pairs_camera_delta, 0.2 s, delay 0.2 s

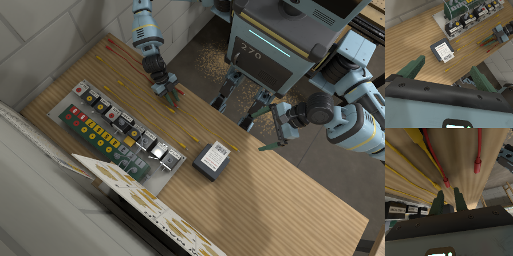R -84 -126 1199, 37 68 63, 71 -65 27, 25. L 227 12 872, -64 32 70, -12 -94 32, 110. Base. Camera 1140, 7 -33 -94

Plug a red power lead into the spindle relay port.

R: position x=-3 y=+9 z=+26 rotation rx=-0.1 ry=-0.1 rz=+0.2 | L: position x=+0 y=+0 z=+0 | base forward=+0 left=+0 turn_left=+0.0
